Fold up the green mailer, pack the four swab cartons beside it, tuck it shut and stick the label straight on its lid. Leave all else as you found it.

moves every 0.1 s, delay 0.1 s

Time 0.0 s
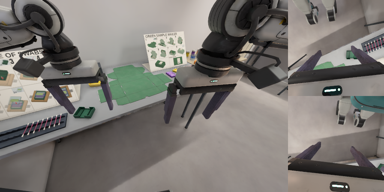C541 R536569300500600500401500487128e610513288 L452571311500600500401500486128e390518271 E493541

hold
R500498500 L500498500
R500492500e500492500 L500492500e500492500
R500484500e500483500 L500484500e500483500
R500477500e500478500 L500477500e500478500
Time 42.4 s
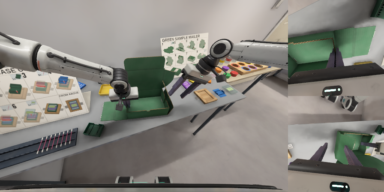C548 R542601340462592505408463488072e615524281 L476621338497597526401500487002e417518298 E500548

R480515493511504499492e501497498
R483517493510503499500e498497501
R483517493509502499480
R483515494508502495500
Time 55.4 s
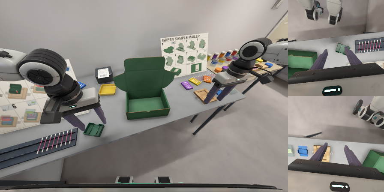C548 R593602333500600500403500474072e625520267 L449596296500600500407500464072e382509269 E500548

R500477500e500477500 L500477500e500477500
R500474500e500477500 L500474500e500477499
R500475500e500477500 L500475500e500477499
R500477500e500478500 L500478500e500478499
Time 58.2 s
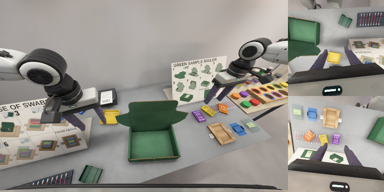C548 R592603333500600499403500474072e625521267 L449597296500600500407500464072e382510268 E500548

hold
hold
hold
hold
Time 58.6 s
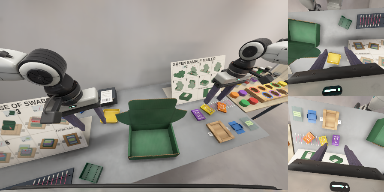C548 R592603333500600500403500474072e625521267 L449597296500600500407500464072e382510268 E500548

hold
hold
hold
hold
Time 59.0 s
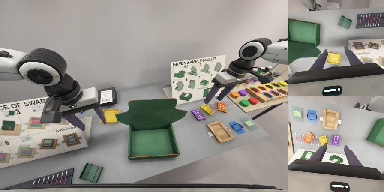C548 R592603333500600500403500474072e625521267 L449597296500600500407500464072e382510269 E500548

L500500500
hold
L500500500
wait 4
B498500500
B496500499
B495500499
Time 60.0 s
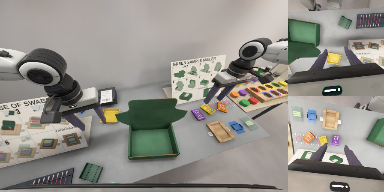C548 R592603333500600500403500474072e625521267 L449597296500600500407500464072e382510269 E500548

B496500499
R500503501 L498500505 B501500500
R499518502 L491501528
R499535505 L483502553500499500500
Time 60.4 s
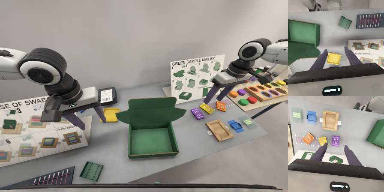C548 R592606334500600500403500474072e625522269 L447597301500600500407500464072e382511270 E500548

R499542505 L480502563500493500500e509504514
R499541505e497520509 L479501563500487500500e513502517
R499541505e496521509 L478501564501483500500e516503520
R499542505e495518510 L475502564501482501500e518505521
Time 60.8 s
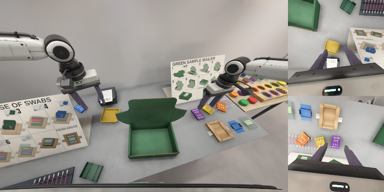C548 R592624336500600499403500474072e623530273 L438598328500600499414500449072e387513277 E500548

R499542504501499500500e493516510 L466503557501481501500e513508516
R499541502e493516510 L455505546501481500500e505511509
R499532501e494513507 L443506529501481500500e492514498
R500522500501500500497e496510505 L436508515501481500500e483517490
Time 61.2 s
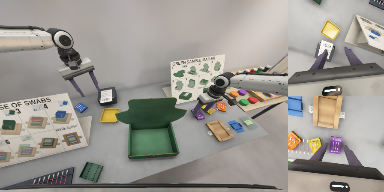C548 R591641337500600499404500473072e619537278 L419600348500600499431499427072e389517281 E500548

R500511500 L434513507501481501500
L437520504501482501500
L450536502501489501500
R500500500 L464549500
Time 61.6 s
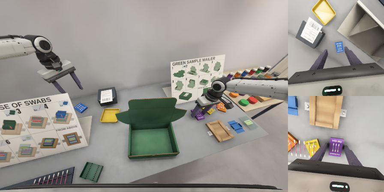C548 R591644337500600500404500473069e619538279 L393609350500600499451500413072e383526278 E500548

R500501500500500500497 L480547500
L491536500e502513503
R500500500500500500497 L498519500
L500506500
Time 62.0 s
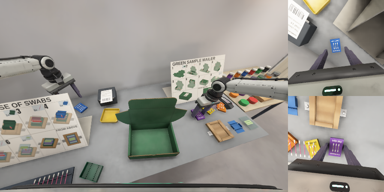C548 R591644337500600500404500473063e619538278 L387625350500600500451500413072e384533279 E500548

R500500500500500500497
hold
R500500500500500500497
hold
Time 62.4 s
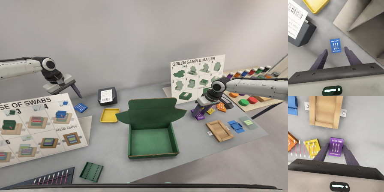C548 R591644337500600500404500473057e619538279 L387625350500600500451500413072e384533279 E500548

R500500500500500500497
hold
R500500500500500500497
L500504500
R500500500500500500497 L500514500
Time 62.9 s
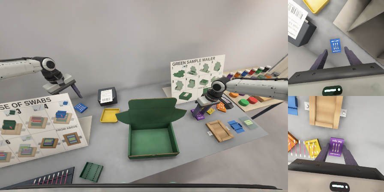C548 R591644337500600500404500473053e619538279 L387626350500600500451500413072e384533279 E500548

R500500500500500500497 L500522501
R500500500500500500497 L500525501
R500487500500500500497 L500525500
R500460500500500500497 L500524500
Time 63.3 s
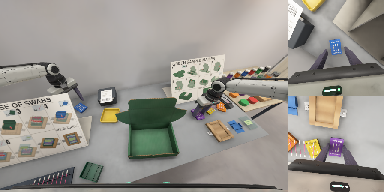C548 R591644337500600500404500473053e620537278 L387635350500600500451500413072e386539281 E500548

R498440497500501500497 L499521500
R492438488499502500497e512474481 L499517500
R483450475499502500500e511479481 L500511500500500499497
R473471459499503500497e512487479
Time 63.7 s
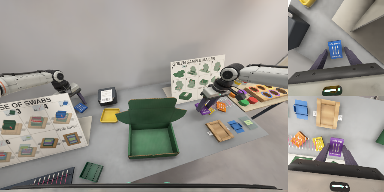C548 R589620334500600501403500475053e625528270 L387643350500600500451500413072e387543283 E500548

R466488447499504500500e511494481 L500501500
R462495443499504500500e508499486
R461497444499504501500e504497491 L500500500
R460498444499504501500e501497497 L500500500500500501497
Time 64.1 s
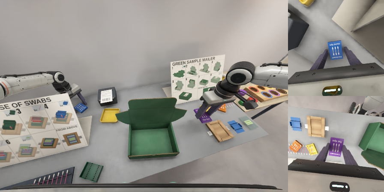C548 R574614312501600501402501480053e629526263 L387644350501600500451500413069e387543283 E500548

R456498450499505500500
R447498464499505500500 L500500500500500500497
R439499479499504501500
R433500491498504501500e448487556 L500501500500500500497
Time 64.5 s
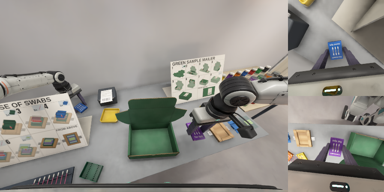C548 R554613294501600501401501487053e619522276 L387644350500600500451500413063e387543283 E500548

R433506499498504501500e439493554 L500500500
R437516502499504501500e438505546 L500500500500500500497
R450532501500503502500e449518534 L500500500
R473551501e466530522 L500500500500500500497
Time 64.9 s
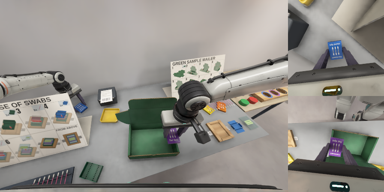C548 R527618293501600500400501493053e594523296 L387644350500600500451500413057e388543283 E500548

R490557500500501501500
R497548500500501501497 L501500500500500500497
R499534500
R500520500 L500500500500500500497
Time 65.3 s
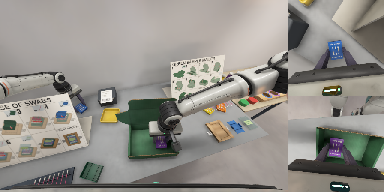C548 R522641293501600500400501494053e587537300 L387644350500600500451500413053e388543283 E500548

R500510500501500501514 L500500500500500500497
L500500500500500500497
L500500500500500500497
L500500500500500500497
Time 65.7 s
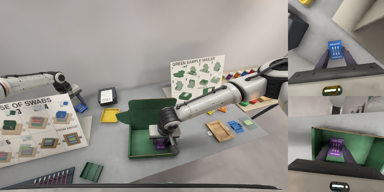C548 R522643293500600500400500494063e588539300 L387644350500600500451500413053e388543283 E500548

L500500500500500500497
L500500500500500500497
L500500500500500500497
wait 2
R500473500 L500472500
R501447500e510464494 L501443500e487468488
R509438499500503500500e519459488 L501430500e489464486
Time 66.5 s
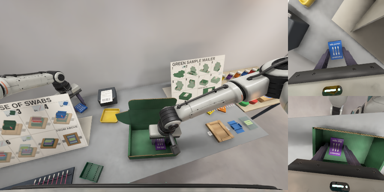C548 R522632293500600501400500494067e590531298 L388632350500600500451500413053e385536280 E500548

R521445498499507499500e531466480 L503434499500501500500e492469490
R540463499499512499500e545478470 L515439499499508500500e497471493
R555481498499516500531e555492460 L530447498499515500497
R563492498499517500500e561502450 L548464498499520500500
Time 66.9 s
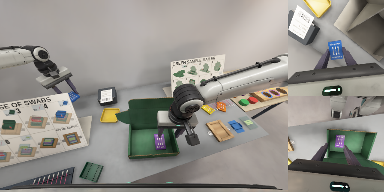C548 R535615293500600501400500508067e609521286 L392608350500600500444500417053e383523276 E500548

R564496501500517499500e555507445 L560481498500522500500
R561500512500517499500e543510448 L565492496500523500500
R557504524499517499500 L565496492499522499500
R551508536499517499500 L558499477499522499500
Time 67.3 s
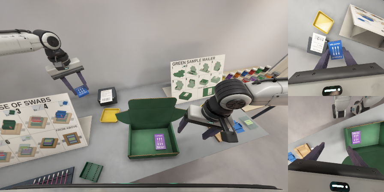C548 R564615298499600500407499535098e628526264 L421600348499600500418500443053e389519281 E500548

R546511543500517499500 L548502461500522499500
R543511547500517499500 L533503448500522499500e486495484
R543510548500518499500 L522505440499522499500e481498479
R543510548501518499500 L517506436499522499500e480500477
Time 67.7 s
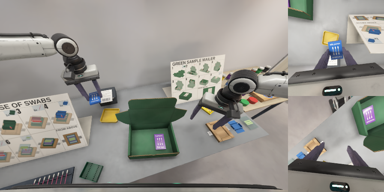C548 R581618315499600499417500556098e629529263 L436601330499600501405500470053e384517276 E500548

R542511548501517499500 L516506435499521499500e483500479
R542511548501517499500 L518506436499513499500
R541510547501516499500e485504524 L523506439
R534509538501513499500e485503522 L536507450
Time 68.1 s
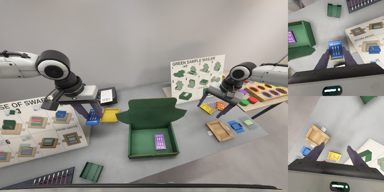C548 R599623335499600499434500575098e624530271 L444603302500600501400500494053e379517270 E500548

R524506528501510499500e488505517 L550508465
R513504515501506499500 L560509481
R505502505 L565509493
L568509498
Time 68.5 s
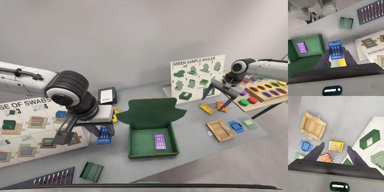C548 R608625345500600500444500583098e621532276 L466607290499600501400499494053e400513288 E500548

L567511500e569503534
R500500501 L560524501e564512526
L550538502e555524520
L531552503e538534515
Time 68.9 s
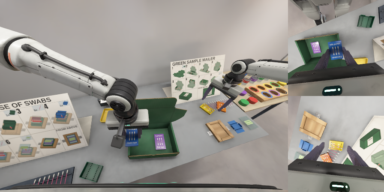C548 R608625345500600500444500583098e621532276 L493615290499600500400499494053e428518301 E500548

L513560504e523538510
L504553504e512533506
L501539504
L500524502
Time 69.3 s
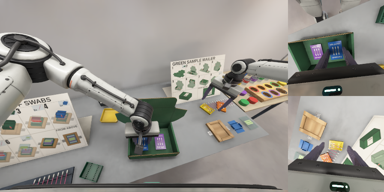C548 R608625345500600500444500583098e621532276 L499637291500600500400500494053e436532304 E500548

L500514501500500499514
hold
hold
L500500500
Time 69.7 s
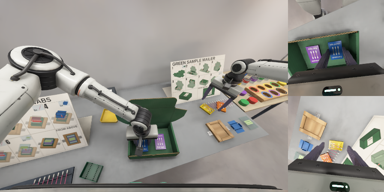C548 R608625345500600500444500583098e621532276 L498643291500600500400500494059e436535304 E500548

hold
hold
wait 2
R500510500500500500505 L500473500
R500521501 L498446500e489464495
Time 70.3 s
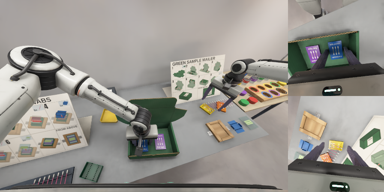C548 R608627345500600500444500583098e621533276 L499638291501600500400501494067e435532304 E500548

R500525501 L490439501e479458492
R500524501 L478446501500500501500
R499524500 L460463502
R500524500 L444482501
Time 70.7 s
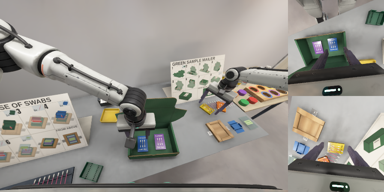C548 R608638345500600500444500583103e619538279 L489616292500600501400500494067e421518299 E500548

R500519500 L436492501e435493472
R500513500500500500497 L437495502e438496466
R500507500 L449497501e450499468
L463498501
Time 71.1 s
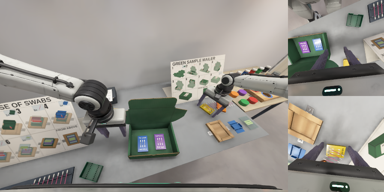C548 R608644346500600500444500583100e618541280 L462613292501600500400501494067e395516285 E500548

R500500500500500500497 L480499501
hold
R501500500500500500497
L500500500
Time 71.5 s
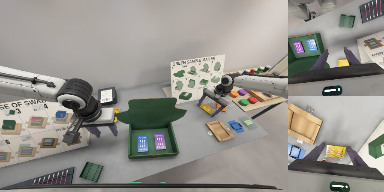C548 R608644345500600500444500583094e617541280 L459613292500600500400500494067e390516282 E500548

R500500500500500500497
hold
R500500500500500500497
hold
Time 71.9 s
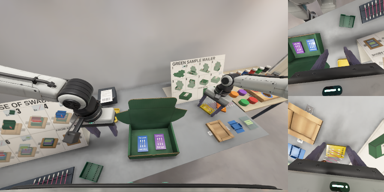C548 R608644345500600500444500583088e617541280 L459613292500600500400500494067e390516282 E500548

R500500500500500500497
hold
R500500500500500500497
hold
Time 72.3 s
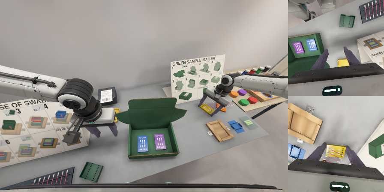C548 R608644345500600500444500583082e617541280 L459613292500600500400500494067e391516282 E500548

R500500500500500500497
hold
R500500500500500500497
hold
R500500500500500500497
R500500500500500500497
R498500499500500500497
